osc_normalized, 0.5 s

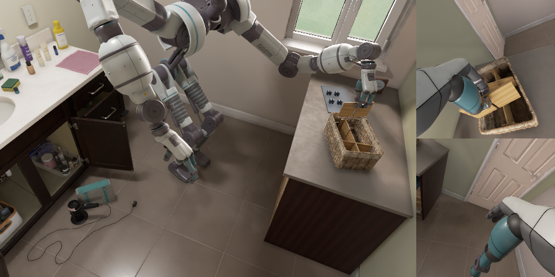R 473 -611 891, 0 0 -100, 100 0 0, 119, tips 21 -14 152, 30 130 154, 6 130 155. L 864 269 908, 3 0 -100, -71 71 -2, 1, tips 21 -47 153, 30 -67 154, 6 -69 154. Base. Camera 970 -1148 1758, -41 59 -70, 78 62 6

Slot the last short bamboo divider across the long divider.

[0.000, 0.000, 0.000, 0.000, 0.000, 0.000, -1.00, 0.000, 0.000, 0.000, 0.000, 0.000, 0.000, 0.000, 0.000, 0.000, 0.140, -0.192, -0.046, 0.010, 0.042, -0.220, 1.00, 0.006, 0.001, 0.003, 0.000, 0.000, 0.000, 0.000, 0.000, 0.000, 0.000, 0.000, 0.000]
